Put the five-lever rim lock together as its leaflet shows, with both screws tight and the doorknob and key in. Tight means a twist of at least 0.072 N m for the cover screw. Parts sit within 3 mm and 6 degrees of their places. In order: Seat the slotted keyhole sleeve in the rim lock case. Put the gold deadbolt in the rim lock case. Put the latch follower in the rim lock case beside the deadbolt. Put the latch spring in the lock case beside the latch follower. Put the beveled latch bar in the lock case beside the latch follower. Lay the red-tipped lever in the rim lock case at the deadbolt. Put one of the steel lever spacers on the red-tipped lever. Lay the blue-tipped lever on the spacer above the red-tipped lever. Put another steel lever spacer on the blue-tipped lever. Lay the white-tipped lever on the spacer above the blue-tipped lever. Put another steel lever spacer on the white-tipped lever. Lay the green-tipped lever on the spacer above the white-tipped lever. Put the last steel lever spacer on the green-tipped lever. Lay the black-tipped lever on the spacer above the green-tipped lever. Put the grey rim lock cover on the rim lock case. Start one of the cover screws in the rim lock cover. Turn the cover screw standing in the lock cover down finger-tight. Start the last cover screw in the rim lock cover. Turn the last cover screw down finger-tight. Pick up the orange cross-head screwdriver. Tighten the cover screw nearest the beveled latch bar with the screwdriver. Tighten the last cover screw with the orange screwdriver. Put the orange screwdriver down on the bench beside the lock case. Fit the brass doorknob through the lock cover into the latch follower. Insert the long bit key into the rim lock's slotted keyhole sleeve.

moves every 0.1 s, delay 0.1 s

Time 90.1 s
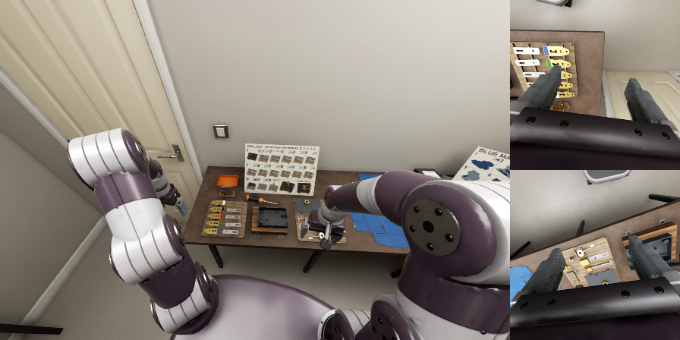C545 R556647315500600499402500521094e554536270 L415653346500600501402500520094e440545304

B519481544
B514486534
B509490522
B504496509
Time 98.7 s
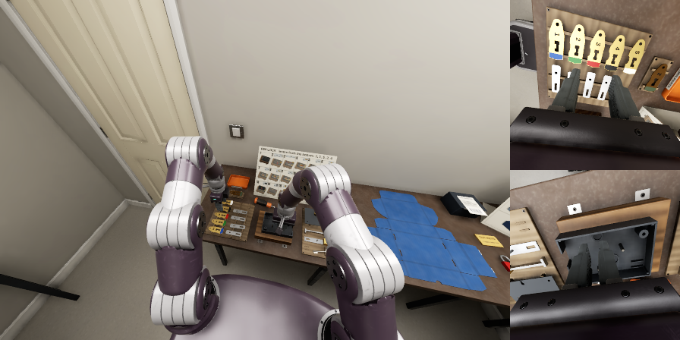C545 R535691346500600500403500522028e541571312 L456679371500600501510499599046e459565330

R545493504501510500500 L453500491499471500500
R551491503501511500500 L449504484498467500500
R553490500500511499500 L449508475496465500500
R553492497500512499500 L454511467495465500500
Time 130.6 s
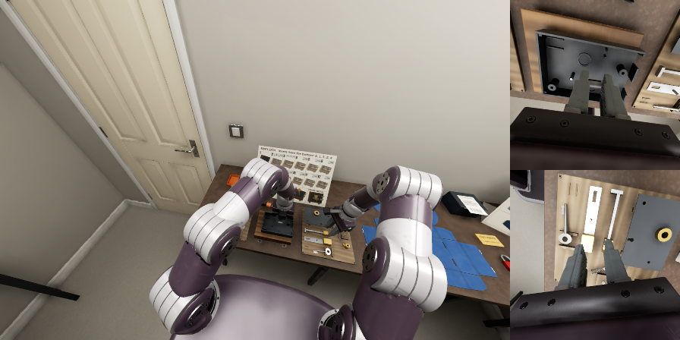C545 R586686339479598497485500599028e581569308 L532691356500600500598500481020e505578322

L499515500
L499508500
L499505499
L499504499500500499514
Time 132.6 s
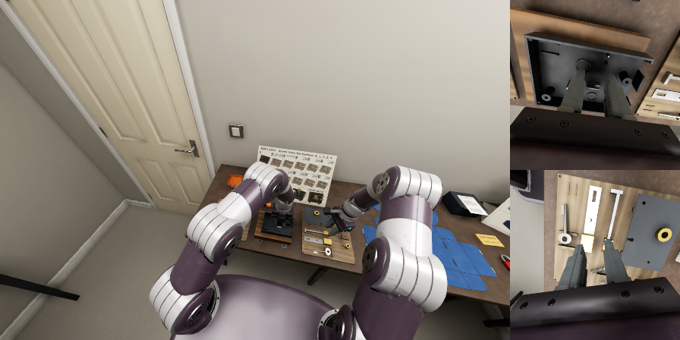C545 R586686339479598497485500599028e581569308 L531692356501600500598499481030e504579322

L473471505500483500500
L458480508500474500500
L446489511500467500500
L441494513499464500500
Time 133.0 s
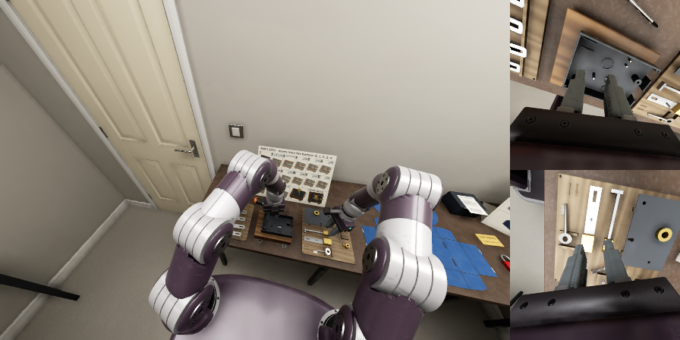C545 R586686339479598497485500599028e581569308 L518683359501600501599499510030e497571322

R496499500500500501500 L442495513499463501508
R486499502501503504500 L443495512500464501500
R474498504502506508500 L442495511500464501500
R462497506502508513500 L442494512500463501500
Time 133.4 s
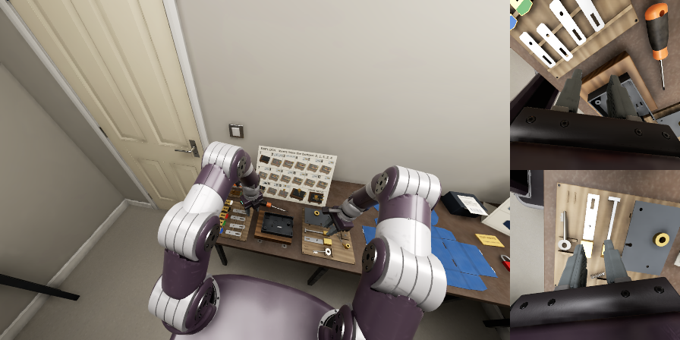C545 R580686340474596499489498599028e580570308 L490681365502600500576498565038e478566326

R454497508502509516494 L442495512500463501500
R451497509502510517500 L444495512500465501500
R451496510501510518500 L448495512500468501500
R451495509501510518500 L461496509500475501500
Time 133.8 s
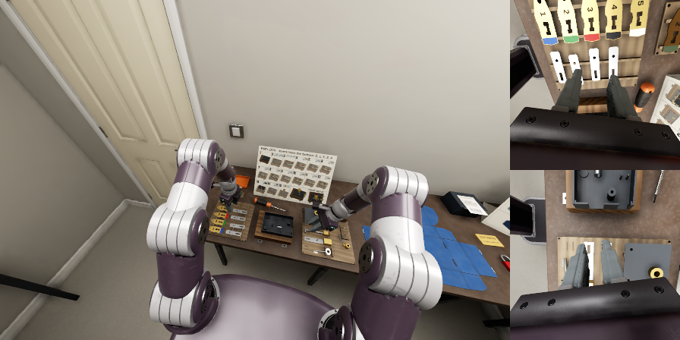C545 R560685344452588505504496600022e577572310 L467679370502600501534499594038e464565328

R452495509501509518500 L475498505500484501500
R454498508500509518500 L488498502500492502500
R458502508499508517500 L496499500
R467508506500505511500
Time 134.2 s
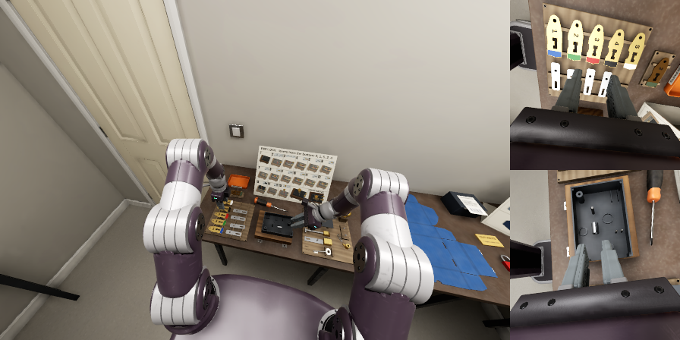C545 R541685348434574512518500598022e572578314 L460678372501600501519499598038e461565329

R476513504501502505500
R483515503
R488514502
R493508500
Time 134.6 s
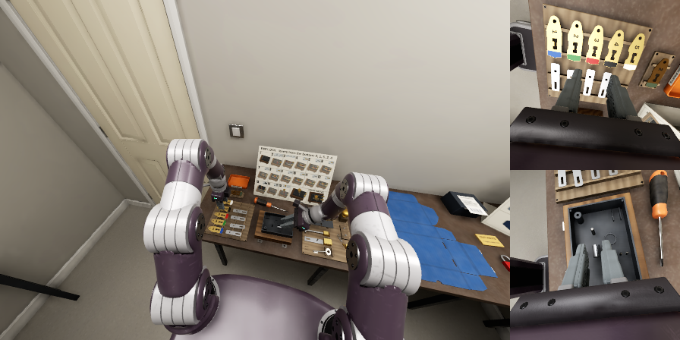C545 R533691350431571513519501598022e568584318 L460679371500600501519499598038e461565329

hold
hold
hold
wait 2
R501499499 L501499499
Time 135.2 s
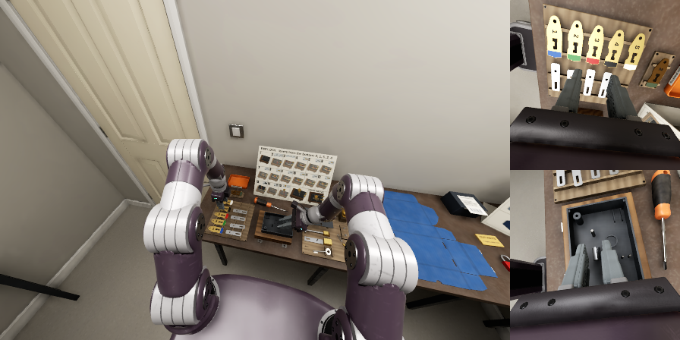C545 R532692350431571513519500598022e567585318 L460679372500600501519499598038e461566329

hold
hold
hold
R500506499
R500512499499499500500
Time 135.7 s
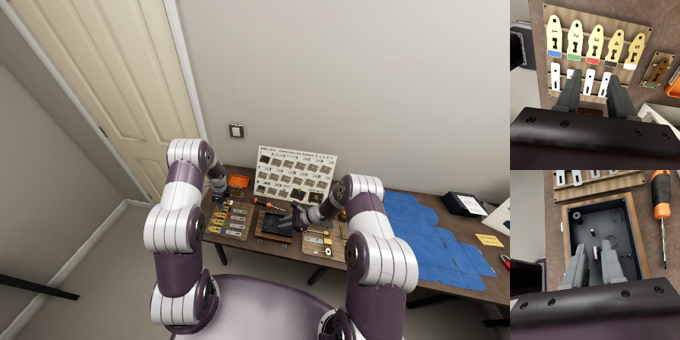C545 R532693350431571513519500598022e568586318 L461679372500600501519499598038e461566329

R500514498
R501511499
R500507498
hold
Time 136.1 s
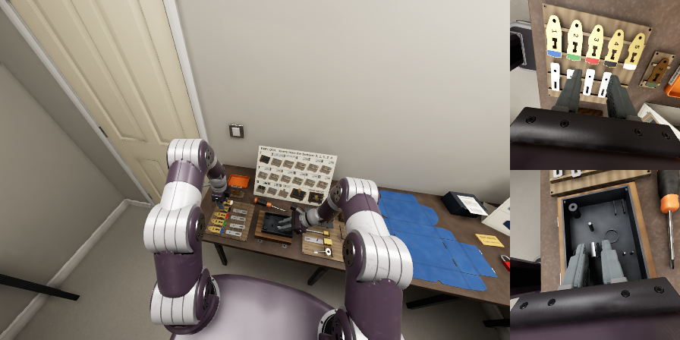C545 R532698350431571512519502598022e568590319 L460679371500600501519499598038e461565329

hold
R500499499500500499478
hold
hold
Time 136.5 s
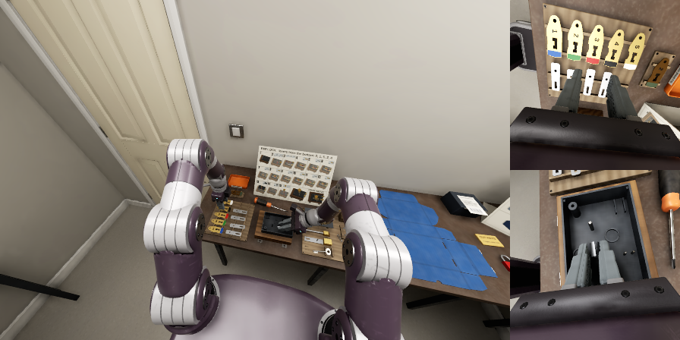C545 R532698350431572512519501598013e568590320 L461679372500600501519499598038e461565329

hold
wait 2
R501496499
R501494499502499500500
R500492499506495500500
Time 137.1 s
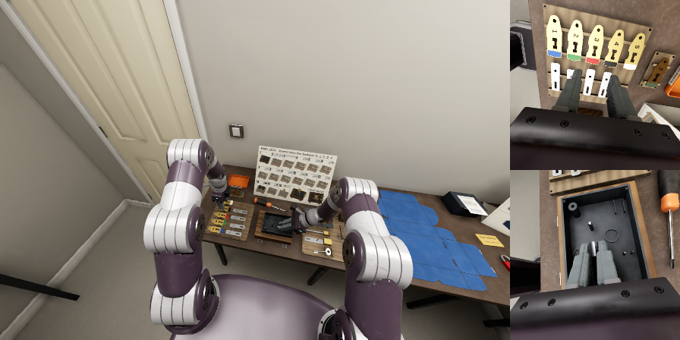C545 R532697350431572512518500598012e568589319 L461679372500600501519499598038e461565329

R500492499512489499500
R500493499520479496500
R500494499528470494500
R500495499535464493500
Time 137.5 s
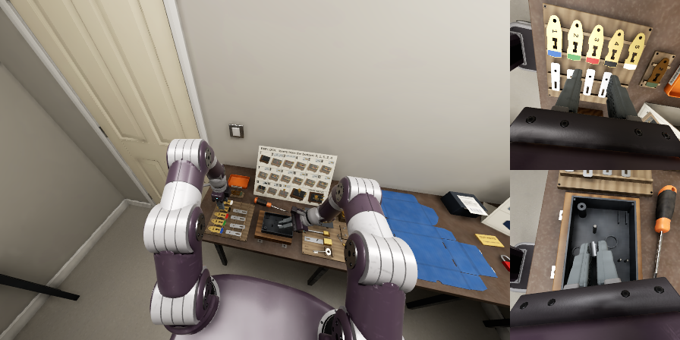C545 R532694350431571512488472595012e567587318 L460679372500600501519499598038e461565329

R500497499538461493500
R500499499540459493500
R501499499540459493500
R501499499540460492500
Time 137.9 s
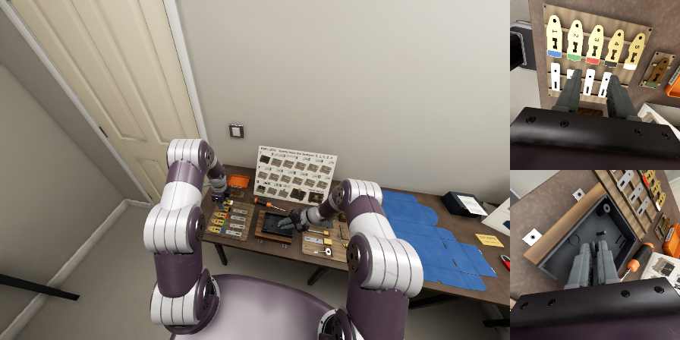C545 R532694350430571512439433542012e567588315 L461679372500600501519499598038e461566329

R500499500540460492500
R500500499541459492500e500503499
R500501499541459492500
R501501499540460492500
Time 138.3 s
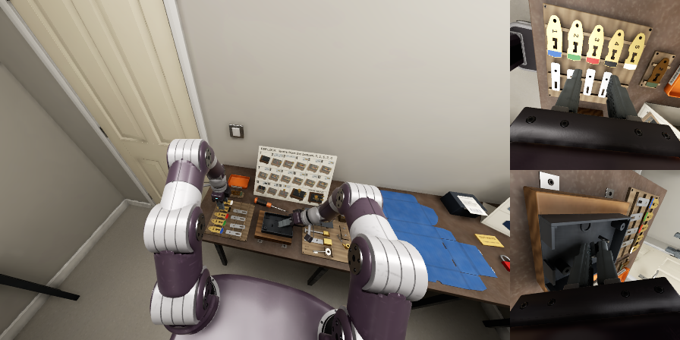C545 R533694350430570513430436468012e567590314 L461679372500600501519499598038e461566329

R500502499539461492500
R500502499536465493500
R500502499532469494500
R501501499525476495500
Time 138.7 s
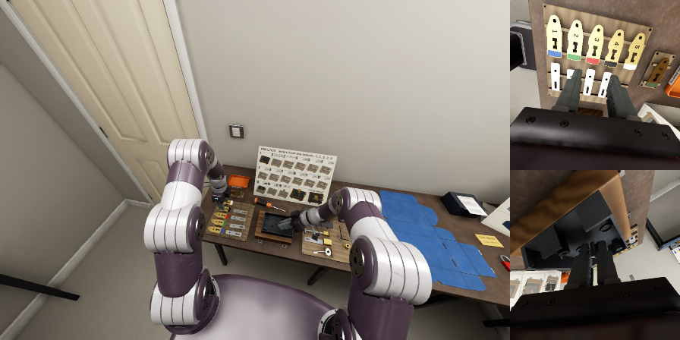C545 R532696350430570513466483408012e567593312 L461679372500600501519499598038e461566329

R501501500517483496500
R500500500509491498500
hold
hold
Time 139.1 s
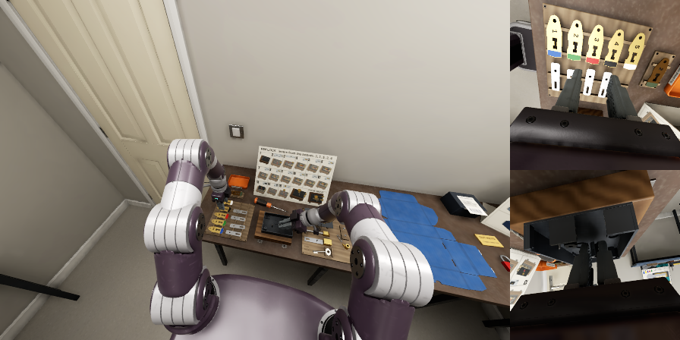C545 R533696350430570513481499402012e567593311 L461679372500600501519499598038e461566329

R500499498500500500500
hold
hold
R500501499
R500503499
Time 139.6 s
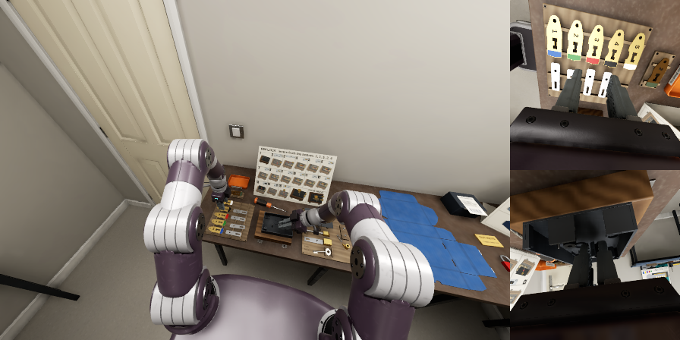C545 R533696350430570513481499402012e567594311 L461679372500600501519499598038e461566329

R500504499
R500503499500500500514
R500501499500500500511
hold
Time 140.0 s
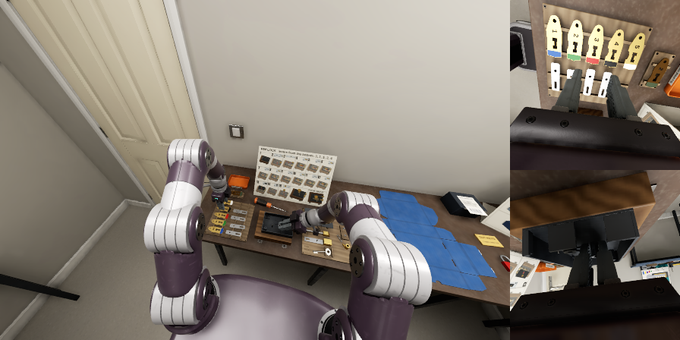C545 R532698350430570513481499402027e567595311 L461679372500600501519499598038e461566329

hold
hold
hold
R502492499
R503486498499501499500
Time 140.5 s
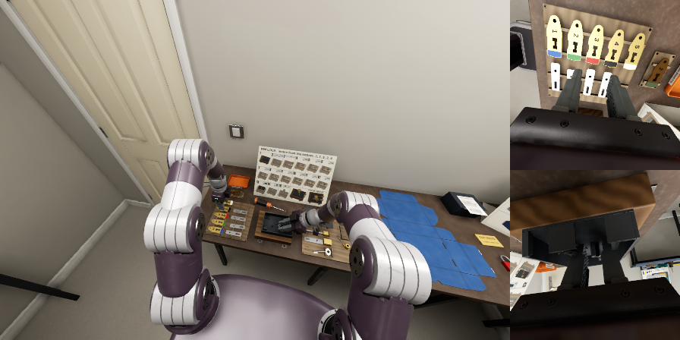C545 R532698350430570513481499402023e567594311 L461679372500600501519499598038e461566329

R502487499496504494500
R499493499491507487500
R497497499488510482500
R496499499487512479500
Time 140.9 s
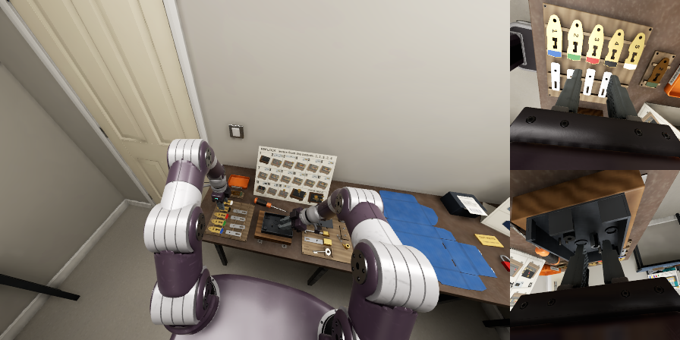C545 R533694350441580511473493404023e561585310 L460679372500600501519499598038e461566329

R496500500488513478500
R496500500489514477505
R497499500490515477500
R497499500492515478500
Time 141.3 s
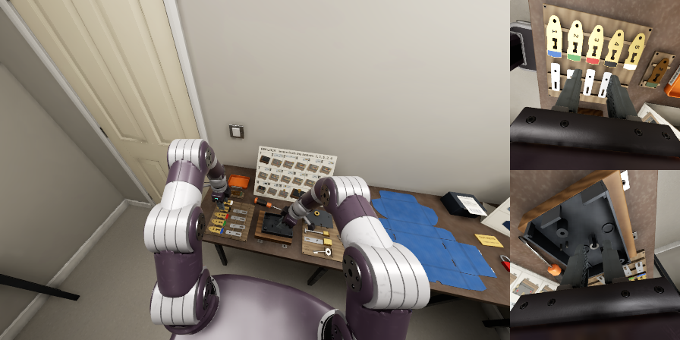C545 R532694351472596504451490413028e548577313 L461679372500600501519499598038e461566329

R497499499494513480500
R498498499496510483500
R500498500499506490500
hold
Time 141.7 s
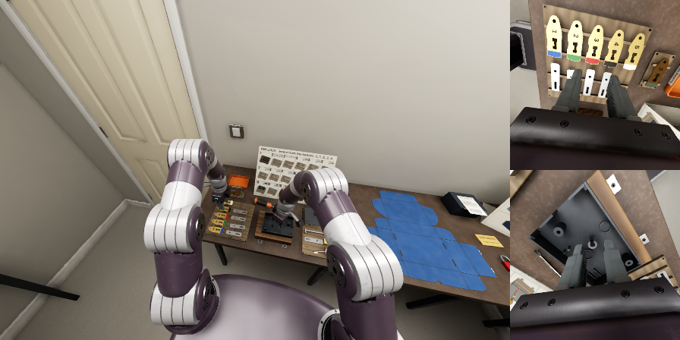C545 R531693351498600500435499424028e539576314 L461679372500600501519499598038e462566329

hold
hold
hold
R501505499
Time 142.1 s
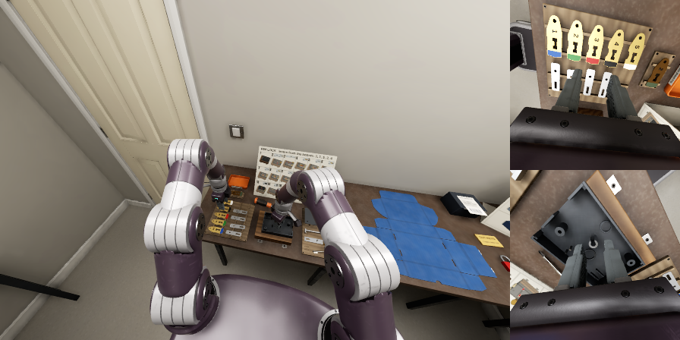C545 R531693351500600500435500424028e539576314 L461679372500600501519499598038e461566329

R501511500500501500500
R501512500
R501510499
R501506499
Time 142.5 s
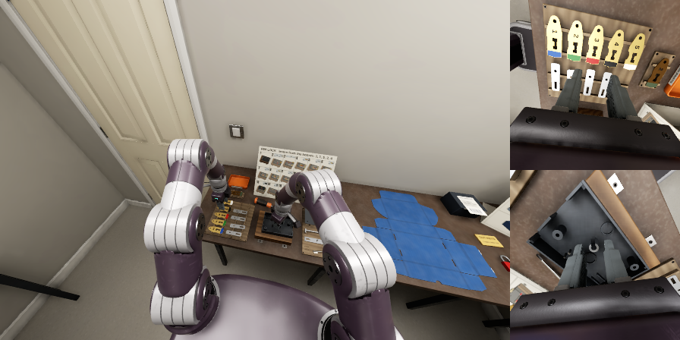C545 R531698352500600500434500425028e539580316 L461679372500600501519499598038e461566329

hold
hold
R501499498500500500472
R501499499
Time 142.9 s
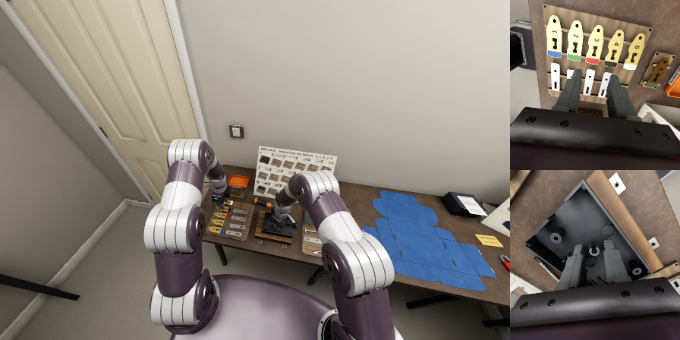C545 R531699352500600500434500425028e539580316 L461679372500600501519499598038e461566329

hold
hold
hold
hold
R501495498500504500500
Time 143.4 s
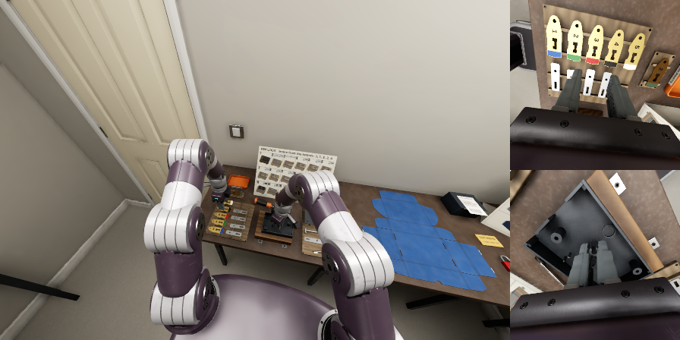C545 R531699352500600500434500425013e539580316 L461679372500600501519499598038e461566329

R501492497500509500500
R501494496500521500500
R502497496500532500500
R502498495500537500500
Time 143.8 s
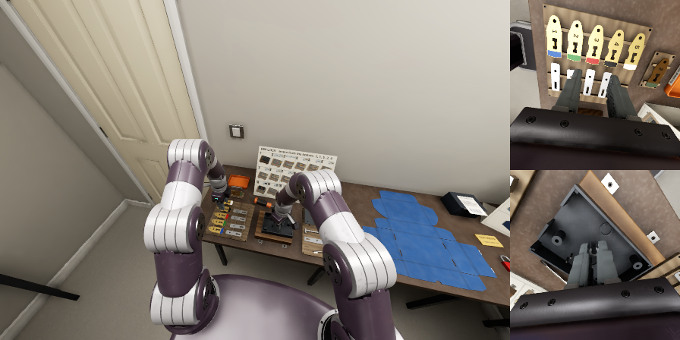C545 R531697351500600500419500442013e539578315 L461679372500600501519499598038e461566329

R502499495500538501500
R502500495500538501500
R502499495500537500500
R501499494500529500500
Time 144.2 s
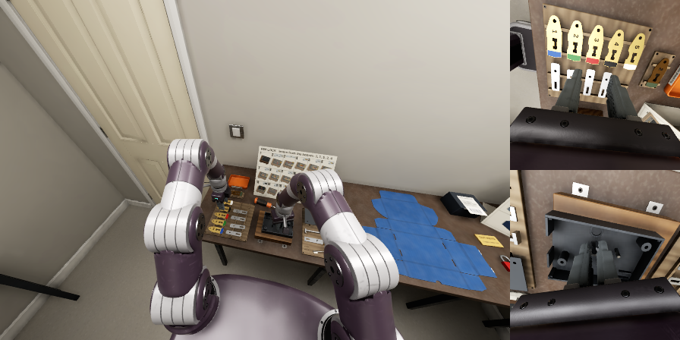C545 R532697349500600500400500495013e539578315 L461679372500600501519499598038e461566329

R500500493500519500500
R500501491500509500500
R500501490500503500500
R500500492
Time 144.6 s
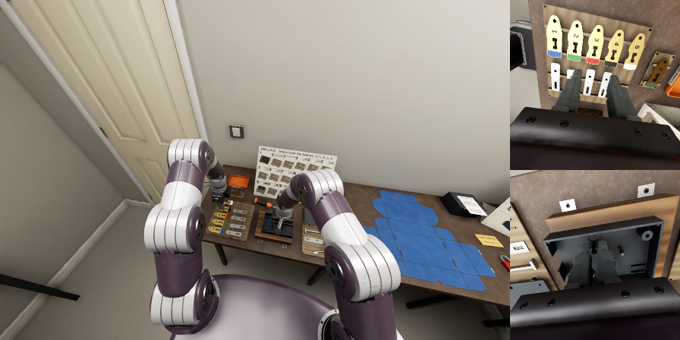C545 R532697346500600500402500519013e539577314 L461679372500600501519499598038e461566329

hold
R500499499
hold
hold
R500500498
